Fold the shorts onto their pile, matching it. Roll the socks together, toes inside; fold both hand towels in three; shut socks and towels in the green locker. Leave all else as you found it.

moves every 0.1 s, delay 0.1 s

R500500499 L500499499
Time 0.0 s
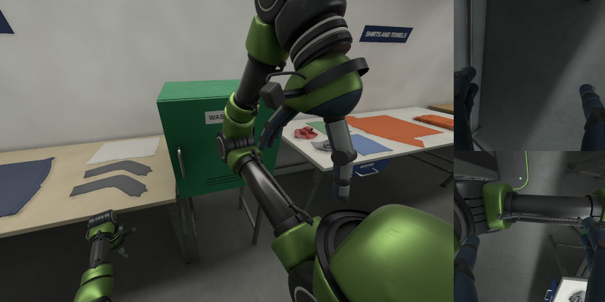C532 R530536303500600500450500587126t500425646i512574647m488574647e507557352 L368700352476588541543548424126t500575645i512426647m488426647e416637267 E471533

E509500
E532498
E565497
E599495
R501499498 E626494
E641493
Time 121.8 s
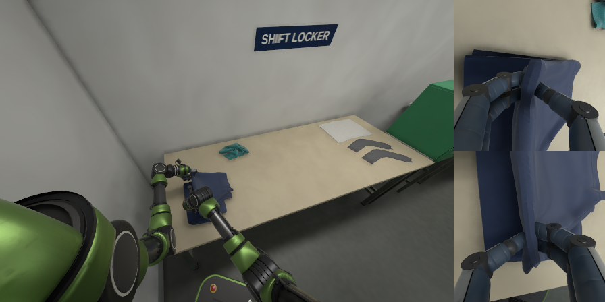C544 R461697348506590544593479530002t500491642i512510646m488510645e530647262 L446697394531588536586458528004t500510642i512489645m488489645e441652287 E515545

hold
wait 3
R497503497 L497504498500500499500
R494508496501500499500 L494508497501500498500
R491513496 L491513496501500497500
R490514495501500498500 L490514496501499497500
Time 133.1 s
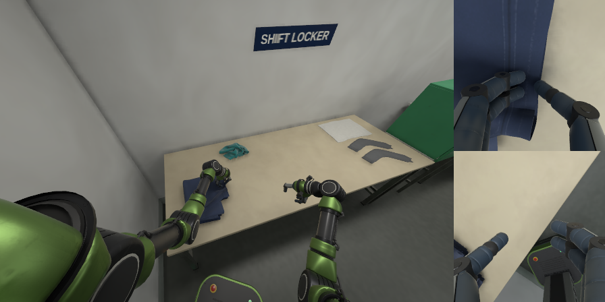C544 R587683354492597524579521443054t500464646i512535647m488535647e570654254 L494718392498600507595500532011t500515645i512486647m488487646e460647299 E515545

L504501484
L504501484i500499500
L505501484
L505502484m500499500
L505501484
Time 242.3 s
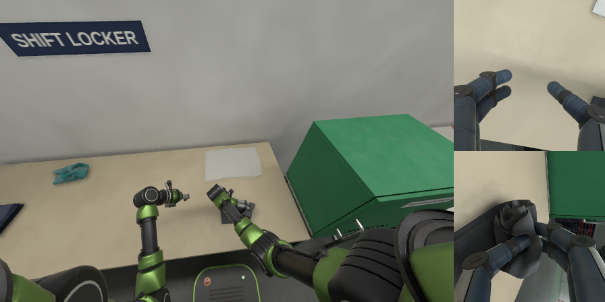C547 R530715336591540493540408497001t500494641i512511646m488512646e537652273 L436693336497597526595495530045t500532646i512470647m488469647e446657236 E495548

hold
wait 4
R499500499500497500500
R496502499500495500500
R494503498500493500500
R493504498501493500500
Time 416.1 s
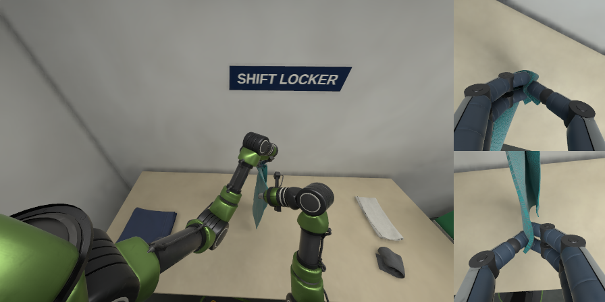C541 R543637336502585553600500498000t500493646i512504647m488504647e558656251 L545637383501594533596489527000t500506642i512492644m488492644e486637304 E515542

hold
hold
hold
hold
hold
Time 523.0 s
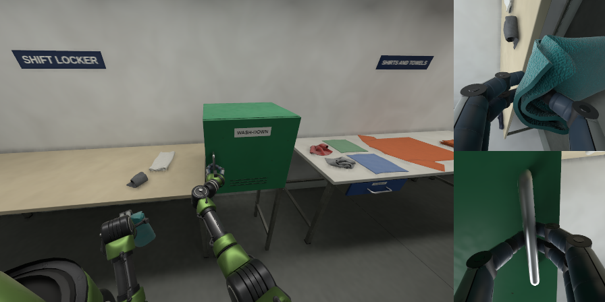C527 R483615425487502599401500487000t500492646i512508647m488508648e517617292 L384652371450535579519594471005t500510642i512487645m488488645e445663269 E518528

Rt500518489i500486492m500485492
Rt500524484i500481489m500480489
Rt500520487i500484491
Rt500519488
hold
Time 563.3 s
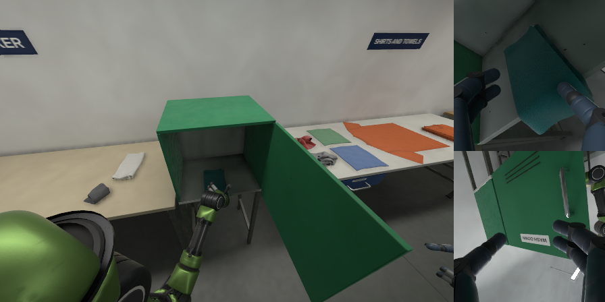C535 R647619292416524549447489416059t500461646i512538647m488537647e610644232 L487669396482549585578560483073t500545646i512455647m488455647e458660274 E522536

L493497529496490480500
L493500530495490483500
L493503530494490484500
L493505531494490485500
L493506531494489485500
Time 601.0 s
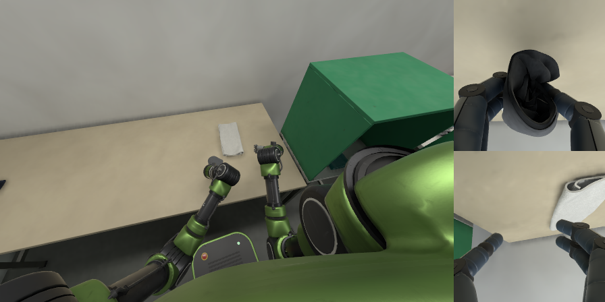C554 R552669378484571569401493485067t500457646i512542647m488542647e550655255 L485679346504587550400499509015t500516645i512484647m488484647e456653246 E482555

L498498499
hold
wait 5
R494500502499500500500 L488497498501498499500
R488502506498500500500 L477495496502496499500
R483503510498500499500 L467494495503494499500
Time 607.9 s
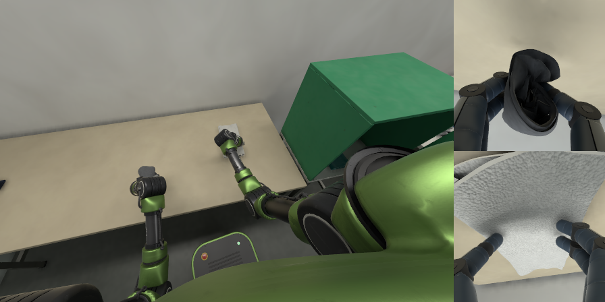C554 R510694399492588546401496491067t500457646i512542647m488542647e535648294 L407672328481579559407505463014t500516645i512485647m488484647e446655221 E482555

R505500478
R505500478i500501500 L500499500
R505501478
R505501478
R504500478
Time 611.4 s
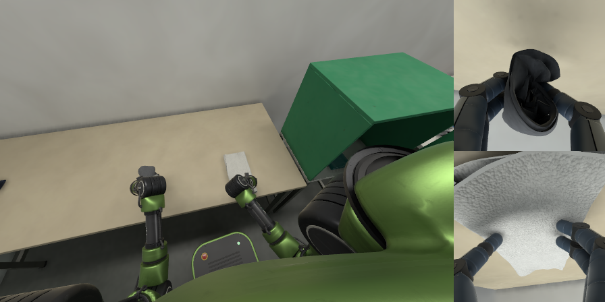C554 R523695338489588546401496486068t500457645i512542647m488542647e566652243 L407672329481579559407505463014t500516645i512485647m488484647e446655222 E482555

R504500478
R505500478
R505501478
R505501478500499500500
R504501478
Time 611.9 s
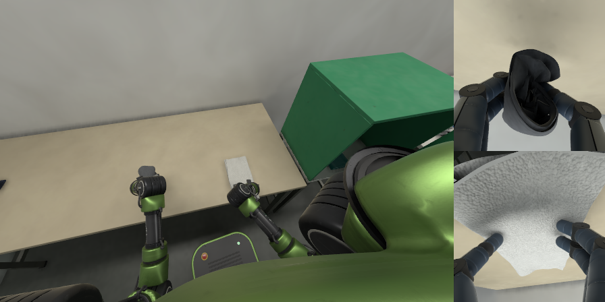C554 R525695329489588546401496485067t500457645i512542647m488542647e573649239 L407672329481579559407505463014t500516645i512485647m488484647e446655222 E482555

R504500482t500499500
R502500488
hold
hold
hold
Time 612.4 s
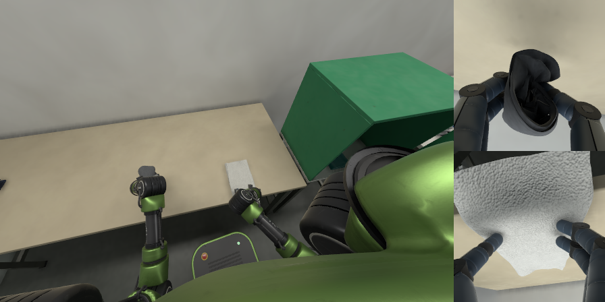C554 R526695324489588546401496485068t500457645i512542647m488542647e578647237 L407672329481579559407505463014t500516645i512485647m488484647e446655222 E482555

Ri500501500
hold
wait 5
R499490503503500500500
R498481506506500501500
R497475510508500501500
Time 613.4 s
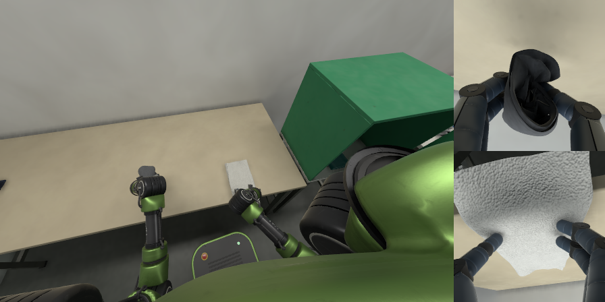C554 R525694325489587547401496485068t500457645i512542647m488542647e578647238 L407672329481579559407505463014t500516645i512485647m488484647e446655222 E482555

R495474511508501503500
R493476513508505507500i500499500
R490478514508509511500i500500499
R488482516507512514500i500501500
R487484517507513516500i500501500
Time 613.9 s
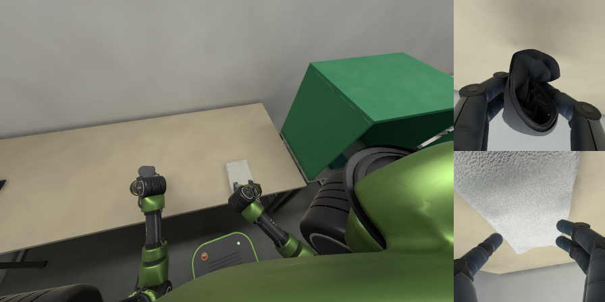C554 R522684330485580557401489490068t500457645i512542646m488542647e576648239 L407672329481579559407505463014t500516645i512485647m488484647e446655222 E482555

R486485517507513517500
R485485517507514517500m500501500
R485485517506514516500
R485486517506514516500
R485487516506513516500
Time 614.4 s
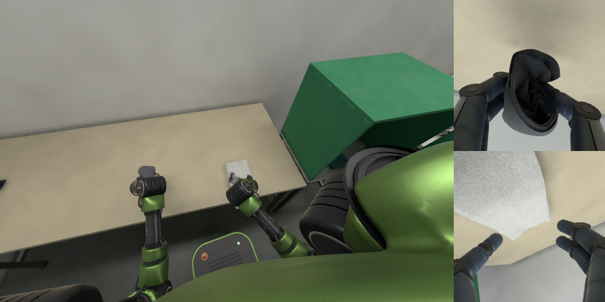C554 R516677338480570568406466507069t500457645i512543646m488542647e571650242 L407672329481579559407505463014t500516645i512485647m488484647e446655222 E482555

R485488516507513517500t500499500m500501500
R486490514505512517500
R487492513504510518500
R487494511502509518500
R488496510502508518500
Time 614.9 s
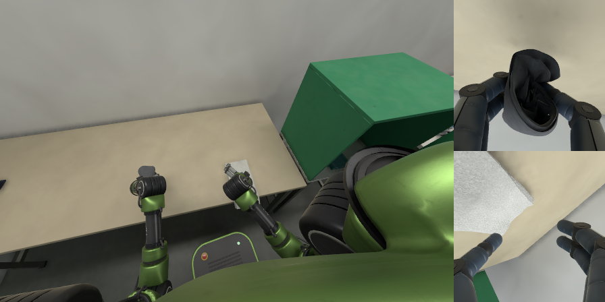C554 R510673344476560577420443519070t500456645i512543646m488543647e567652245 L407672329481579559407505463014t500516645i512485647m488484647e446655222 E482555

R487497510502508518500
R487497510502508518500i500501500
R488497510502508518500
R488497509502508518500
R488497509502507518500
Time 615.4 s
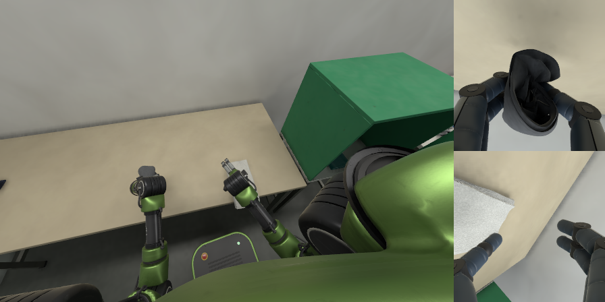C554 R505672349472551581440425526070t500456645i512543646m488543647e565652246 L407672329481579559407505463014t500516645i512485647m488484647e446655222 E482555

R487497509502507518500
R487498510502508518500
R487498510502508518500t500499500m500501500
R487497510502508518500
R487497509502508518500
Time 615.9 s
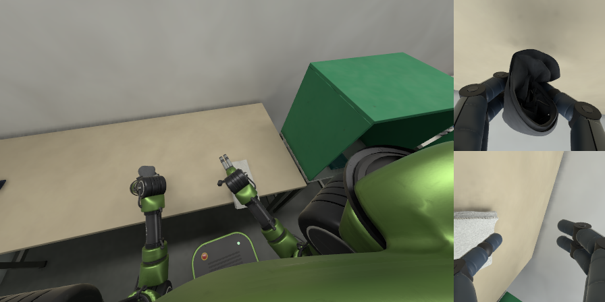C554 R499671354469541586464411530071t500455645i512543646m488543647e563653247 L407672329481579559407505463014t500516645i512485647m488484647e446655222 E482555

R487497509502508518500
R488498509502507517500
R492498506502505513500
hold
hold
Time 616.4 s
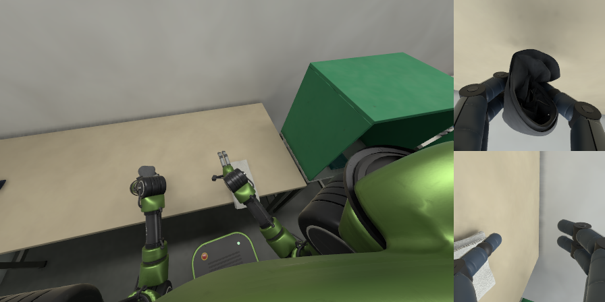C554 R494670358470532590489405530071t500455645i512543646m488544647e563653247 L407672329481579559407505463014t500516645i512485647m488484647e446655222 E482555

hold
hold
hold
R500499499 B499500500
B497499500
B495499499
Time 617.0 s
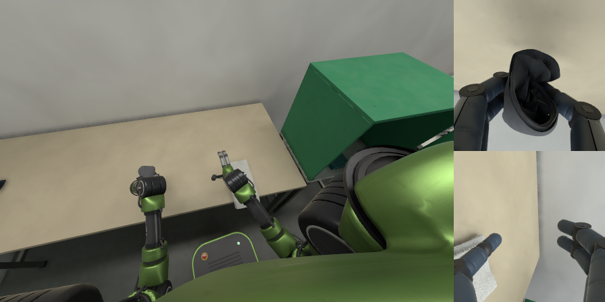C554 R494670357470531590490405530071t500455645i512543646m488544647e563653247 L407672329481579559407505463014t500516645i512485647m488484647e446655222 E482555

B494499499
B493499499
B492498499
B491498498
B491498498
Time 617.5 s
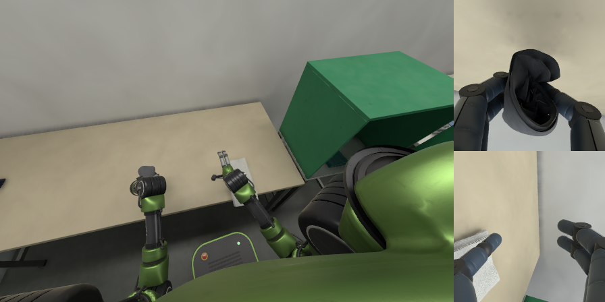C554 R494670358470531590490405530071t500455645i512543646m488544647e563653247 L407672329481579559407505463014t500516645i512485647m488484647e446655222 E482555

B490498498
B489498498
B489498498
B489498498
B490497498
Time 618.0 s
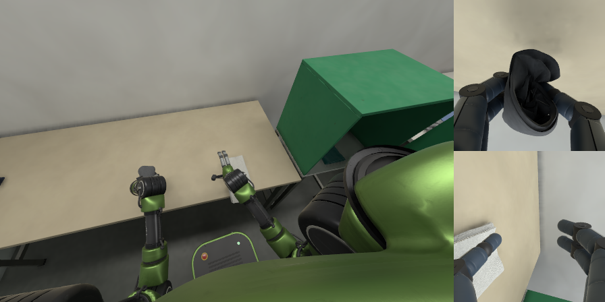C554 R494670358470531590490405530071t500455645i512543646m488544647e563653247 L407672329481579559407505463014t500516645i512485647m488484647e446655222 E482555

B490498498
B491498499
B492498499
B493498499
B494499499
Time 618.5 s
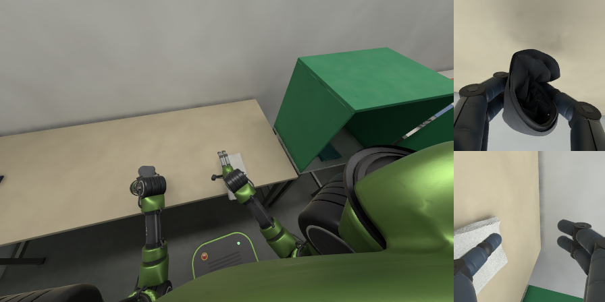C554 R494670358470531590490405530071t500455645i512543646m488544647e563653247 L407672329481579559407505463014t500516645i512485647m488484647e446655222 E482555

B495499499
hold
B498500500
hold
B498500500
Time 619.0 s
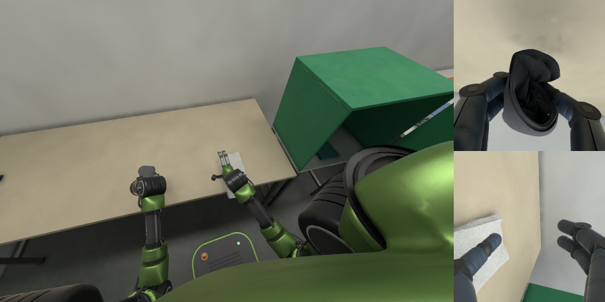C554 R494670358470531590490405530071t500455645i512543646m488544647e563653247 L407672329481579559407505463014t500516645i512485647m488484647e446655222 E482555

B498499499
B496499499
B494499499
B493499499
B492498498
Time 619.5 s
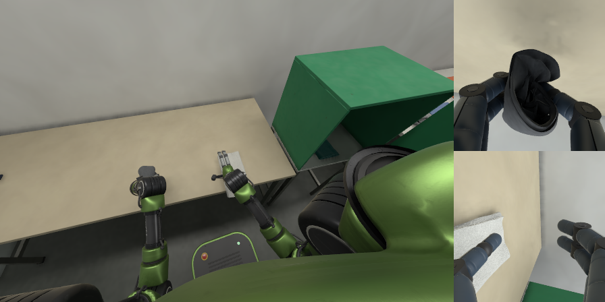C554 R494670357470531590490405530071t500455645i512543646m488544647e563653247 L407672329481579559407505463014t500516645i512485647m488484647e446655222 E482555

B491498498
B490498498
B490498499
B489498499
B489498498
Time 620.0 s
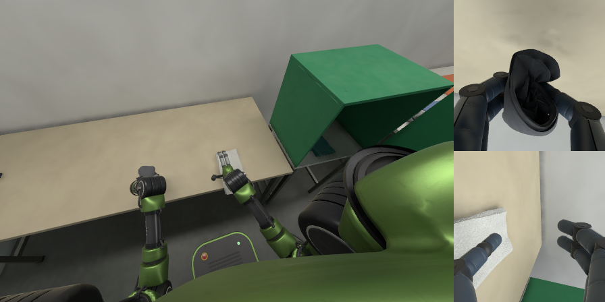C554 R494670357470531590490405530071t500455645i512543646m488544647e563653247 L407672329481579559407505463014t500516645i512485647m488484647e446655222 E482555

B489498498
B490497498
B490498498
B491498498
B492499499
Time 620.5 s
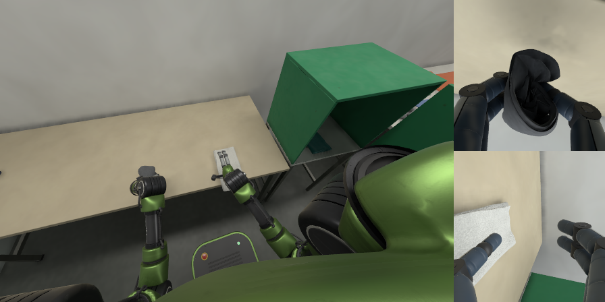C554 R494670358470531590490405530071t500455645i512543646m488544647e562653247 L407672329481579559407505463014t500516645i512485647m488484647e446655222 E482555

B494498499
B495499499
B496499499
B497500500
hold
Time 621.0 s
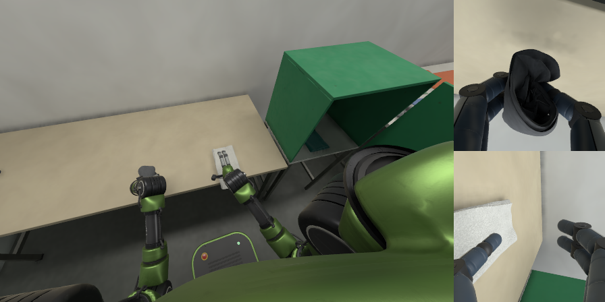C554 R494670358470531590490405530071t500455645i512543646m488544647e563653247 L407672329481579559407505463014t500516645i512485647m488484647e446655222 E482555

B499500500
B498499499
B496499499
B495499499
B494499499
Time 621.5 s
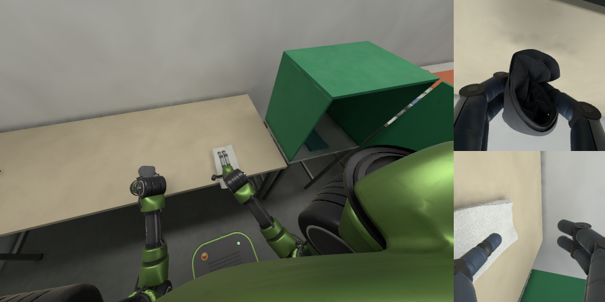C554 R494670357470531590490405530071t500455645i512543646m488544647e563653247 L407672329481579559407505463014t500516645i512485647m488484647e446655222 E482555

B493498499
B491498499
B490498498
B490498498
B490498498
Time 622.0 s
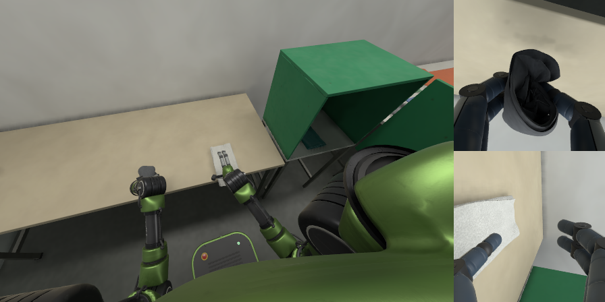C554 R494670358470531590490405530071t500455645i512543646m488544647e563653247 L407672329481579559407505463014t500516645i512485647m488484647e446655222 E482555

B489498498
B489498498
B490498499
B490498499
B491498498
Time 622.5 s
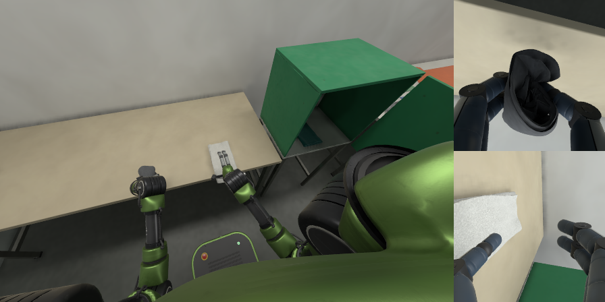C554 R494670358470531590490405530071t500455645i512543646m488544647e563653247 L407672329481579559407505463014t500516645i512485647m488484647e446655222 E482555

B491498498
B493498499
B494499499
B496499499
B497499499
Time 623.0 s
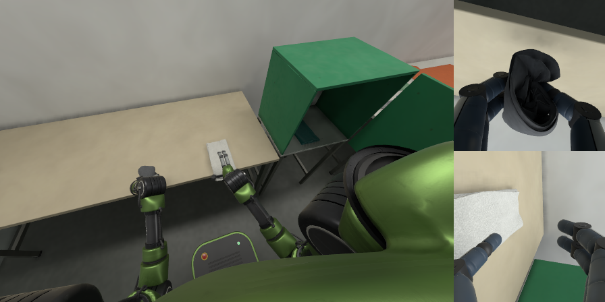C554 R494670358470531590490405530071t500455645i512543646m488544647e562653247 L407672329481579559407505463014t500516645i512485647m488484647e446655222 E482555

hold
B499500500
B498500500
B497500500
B495499499
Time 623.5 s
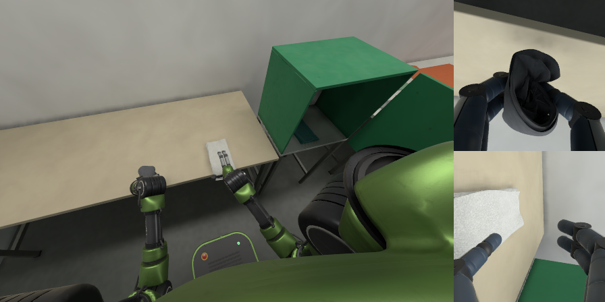C554 R494670357470531590490405530071t500455645i512543646m488544647e563653247 L407672329481579559407505463014t500516645i512485647m488484647e446655222 E482555

B494499499
B493498499
B492498499
B490498498
B490498498
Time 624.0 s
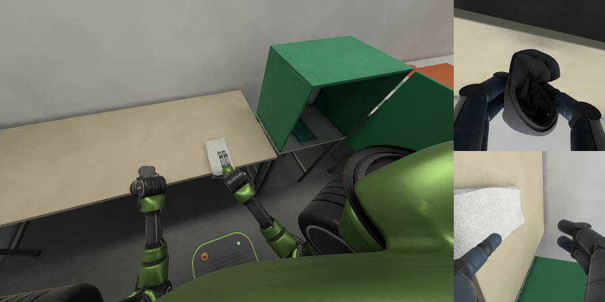C554 R494670357470531590490405530071t500455645i512543646m488544647e563653247 L407672329481579559407505463014t500516645i512485647m488484647e446655222 E482555

B490498498
B490498498
B489498498
B489498498
B490498499
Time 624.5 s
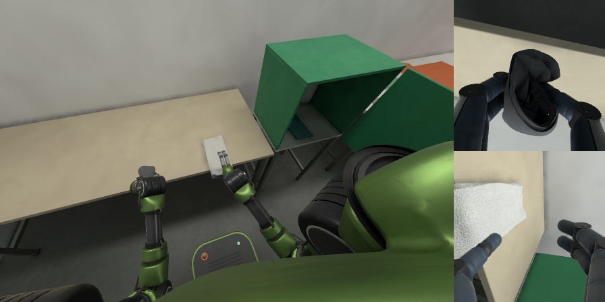C554 R494670358470531590490405530071t500455645i512543646m488544647e563653247 L407672329481579559407505463014t500516645i512485647m488484647e446655222 E482555

B491498499
B491498499
B492498498
B493499498
B495499499
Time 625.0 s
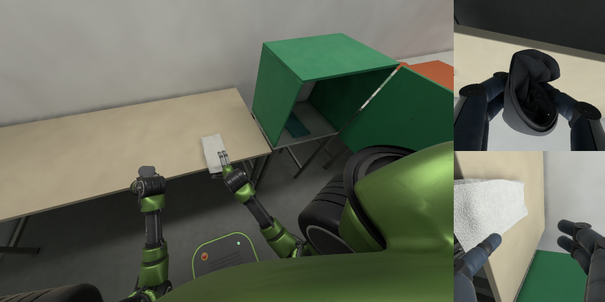C554 R494670358470531590490405530071t500455645i512543646m488544647e562653247 L407672329481579559407505463014t500516645i512485647m488484647e446655222 E482555

B496499500
hold
hold
B499500499
B498500499
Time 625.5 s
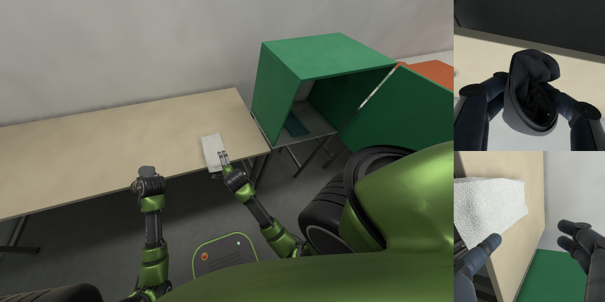C554 R494670358470531590490405530071t500455645i512543646m488544647e563653247 L407672329481579559407505463014t500516645i512485647m488484647e446655222 E482555

B496499499
B495499500
B493499499
B492499499
B491498498
